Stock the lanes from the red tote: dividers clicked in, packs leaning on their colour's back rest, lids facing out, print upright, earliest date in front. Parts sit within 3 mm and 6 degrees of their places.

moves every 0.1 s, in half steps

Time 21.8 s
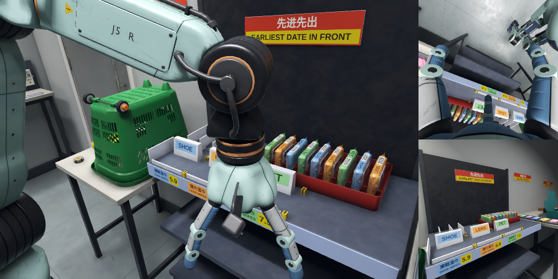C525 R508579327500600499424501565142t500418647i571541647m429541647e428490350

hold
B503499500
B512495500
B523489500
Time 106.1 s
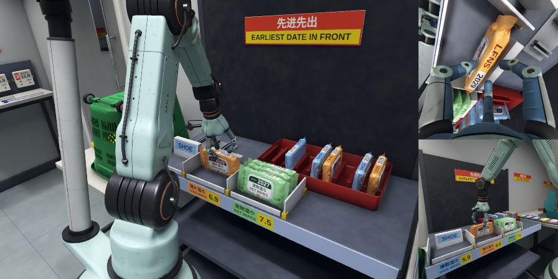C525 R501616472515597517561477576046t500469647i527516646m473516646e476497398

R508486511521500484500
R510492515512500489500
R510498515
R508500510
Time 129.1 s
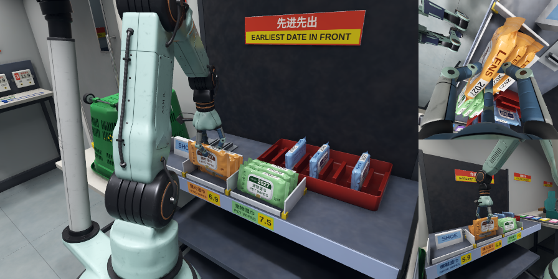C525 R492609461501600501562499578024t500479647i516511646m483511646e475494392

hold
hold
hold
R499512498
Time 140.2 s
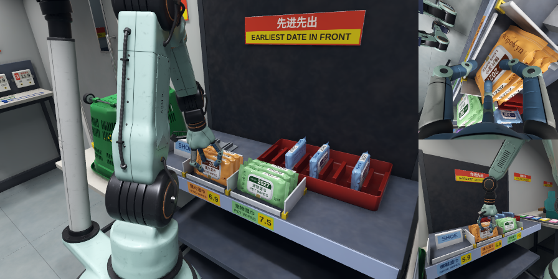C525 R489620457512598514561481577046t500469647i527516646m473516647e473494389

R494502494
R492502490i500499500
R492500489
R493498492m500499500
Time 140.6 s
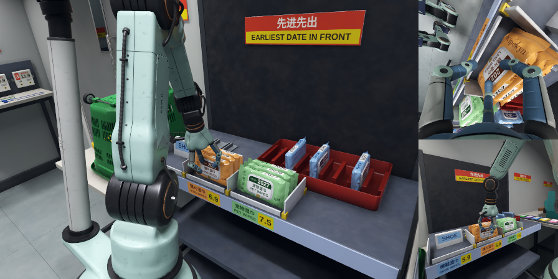C525 R487620455512598514561481577047t500469647i527516646m473516647e473493388

hold
R499500498
hold
hold
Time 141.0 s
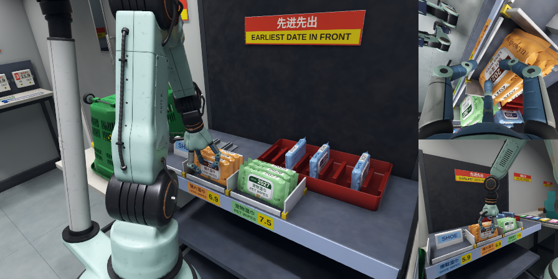C525 R487620454512598514561481577046t500469647i527515646m473515647e473493387

hold
R500484500
R500464500
R502440499501498502500
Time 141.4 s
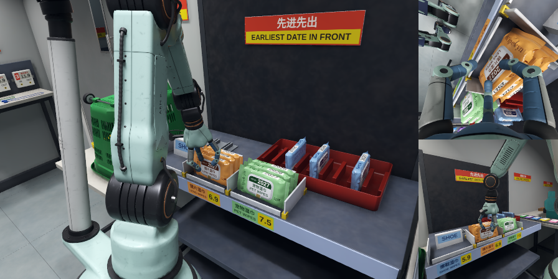C525 R487616454512598514561481577046t500469647i527515646m473515647e472492384

R509426500500496500500m502499499
R530438502498486501500t500505499i495497499m507496498
R557462503496474502500t500502500i498499500m501499500
R587484505495462503500t500506498i493497498m507496498
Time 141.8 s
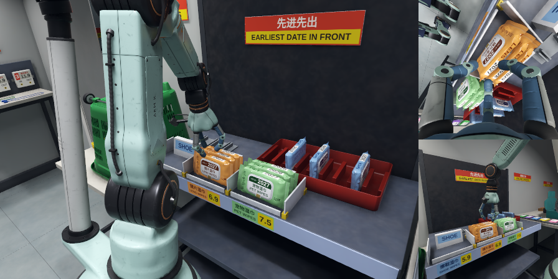C525 R493603454509598515553483583039t500472646i525514646m477513646e470491376

R607496503494452501500t500499501i500501501m498501501
R615500505496448500500t500499500
R617502506496446500500
R619502505493446499500t500499500
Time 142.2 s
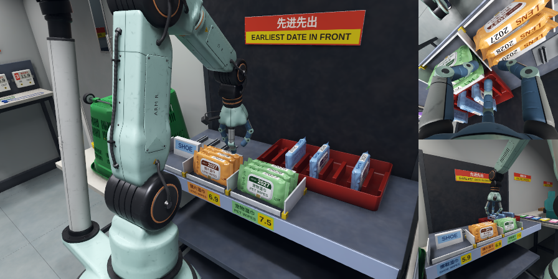C525 R517603455502599513519487597040t500471646i524514647m476514647e475493386

R618502503492446498500i501500500
R618502503494446497500
R617500504494446497500
R617500504494446497500
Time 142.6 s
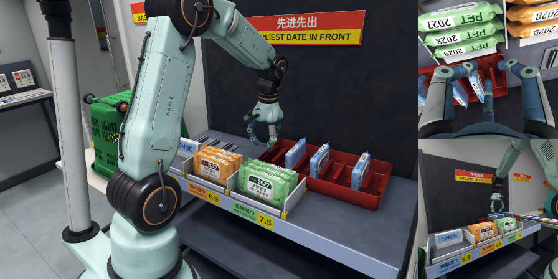C525 R540603455499600508484492598041t500471646i525514647m475514647e488499398

R617502504495446496500
R617502506495446496500
R617502504494446494500
R610502506494448494500
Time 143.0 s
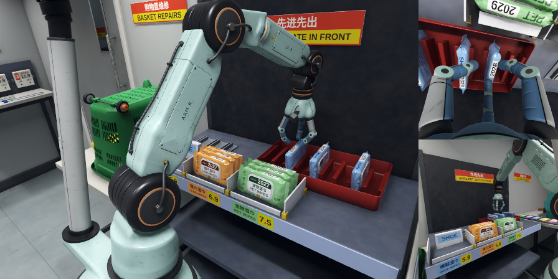C525 R569603456498600503442497581042t500471646i525514647m475514647e504510406

R600504504497454495500
R577512503498466496500
R549518503498476496500
R523516504
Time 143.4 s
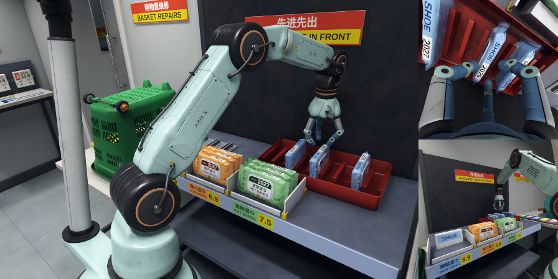C525 R586605456500600500422500563042t500471646i525514647m475514647e515521410

R507514501501496497500
R500510500
R500506500
hold
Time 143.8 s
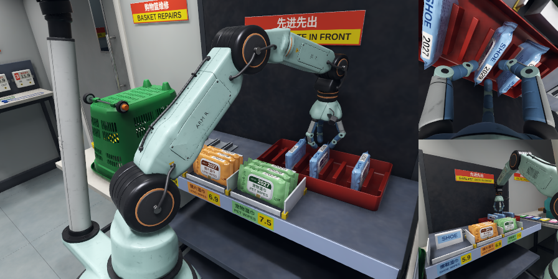C525 R587607457501600500421501561042t500471646i525514647m475514647e516521410

hold
hold
R493510504496500497500
R486522508494502494500
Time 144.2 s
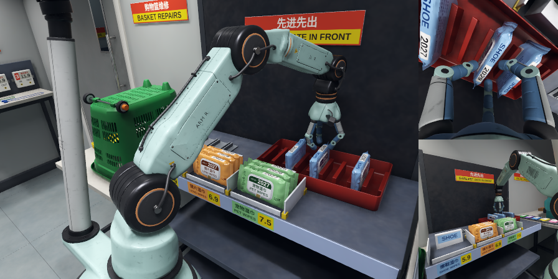C525 R586608457502600499421502561042t500471646i525514647m475514647e516521411

R488534507496500493500
R495542503497500495500
R500546500
R502542499
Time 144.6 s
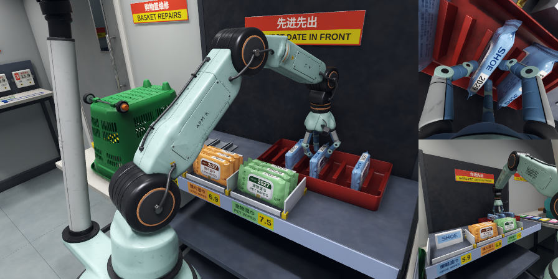C525 R585618458505600497422506562042t500471646i525514647m475514647e515523413

R502532499
R499520498t500504500i496498500m503498500
R500510500t500506498i491495497m509495497
R500504500t500504500i496498500m503498500
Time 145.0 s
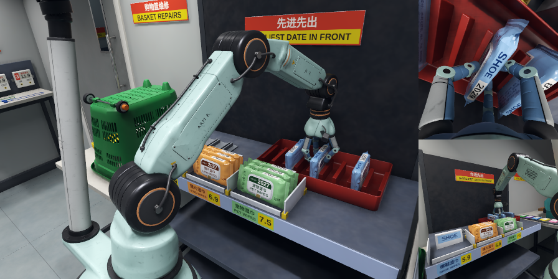C525 R585622457505600497422506562032t500475646i521512646m480512646e517524413

Rt500507498i490494496m510494496
Rt500513495i484491492m516491492
Rt500515494i482489490m519489490
Rt500509497i491494496m510494496
